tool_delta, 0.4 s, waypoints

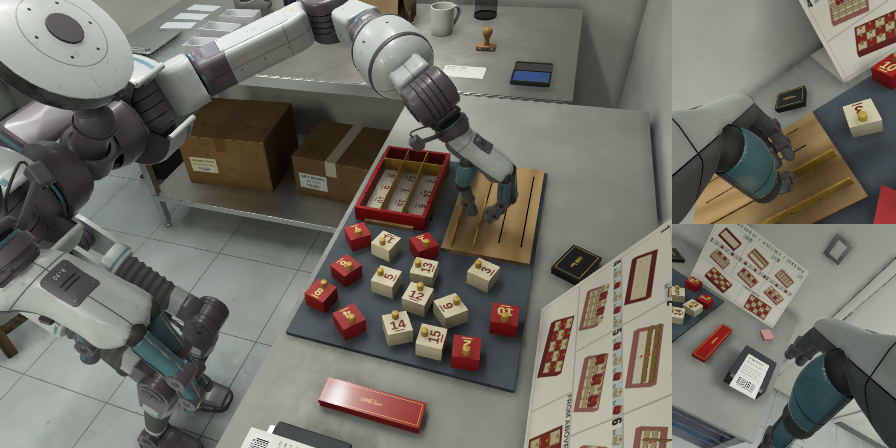R -259 481 345, -1 100 0, 93 1 -36, 119, tips 21 -14 152, 30 130 154, 6 130 155. L 223 698 830, -1 100 0, -94 -1 35, 14, tips 22 -41 153, 34 -75 154, 9 -75 155. Base. Camera 765, -6 65 76, 100 9 0

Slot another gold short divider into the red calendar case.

R500500500t500500500 L499501525500501500501t500500500i500500500m500500500 B500500500
